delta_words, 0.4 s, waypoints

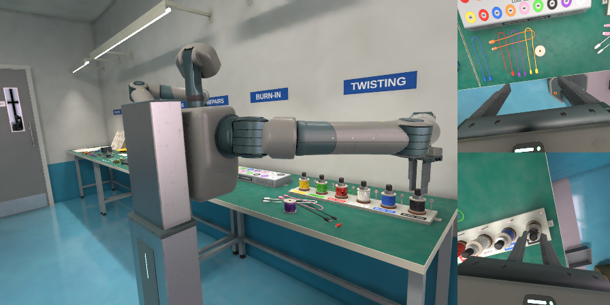R 711 346 980, 0 100 0, 31 0 -95, 34. L -139 173 1500, 0 100 0, 68 0 -74, 128. Base. Camera 456, -1 16 99, 100 6 0

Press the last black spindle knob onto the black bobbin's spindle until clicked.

R left 27 up 64 near 25 tipaway 0 open 80 L left 1 tipaway 0 B500500500
